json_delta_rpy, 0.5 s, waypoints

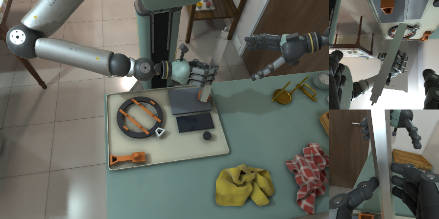R 417 37 230, 14 98 -15, 95 -10 28, 17, tips 0 -17 142, 23 18 145, 0 18 146, -23 19 146. L 441 172 278, -30 -79 -53, 93 -36 0, 126, tips 0 76 145, 23 -74 147, 0 -74 147, -23 -74 147. Base. Camera 827 -274 806, -46 17 -87, 28 96 4

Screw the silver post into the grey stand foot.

{"right": {"position": {"x": -18.9, "y": 11.1, "z": -9.4}, "rotation": {"roll": 11.1, "pitch": 15.4, "yaw": -0.6}, "grip": 0.02, "thumb": {"thumb_x": 0.0, "thumb_y": 24.0, "thumb_z": -11.0}, "index": {"index_x": 0.0, "index_y": -13.8, "index_z": -5.4}, "middle": {"middle_x": 0.0, "middle_y": -14.7, "middle_z": -5.5}, "ring": {"ring_x": 0.0, "ring_y": -16.0, "ring_z": -7.0}}, "left": {"position": {"x": 0.1, "y": 0.1, "z": -0.1}}, "base": {"forward": -0.1, "left": 0.0, "turn_left": 0.0}}
